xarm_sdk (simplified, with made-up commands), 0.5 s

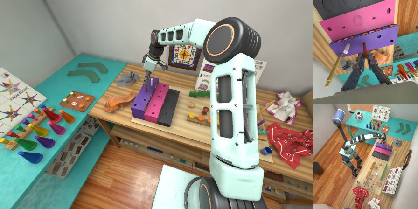R 540 403 235, -1 30 -95, -100 0 1, 11. Base. Camera -8 158 751, 59 19 -79, 30 -95 0
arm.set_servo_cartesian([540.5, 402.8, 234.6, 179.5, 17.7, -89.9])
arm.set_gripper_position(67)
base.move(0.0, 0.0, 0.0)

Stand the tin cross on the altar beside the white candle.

arm.set_servo_cartesian([540.3, 402.8, 230.0, 179.6, 17.7, -89.9])
arm.set_gripper_position(0)
base.move(0.0, -0.2, 0.0)
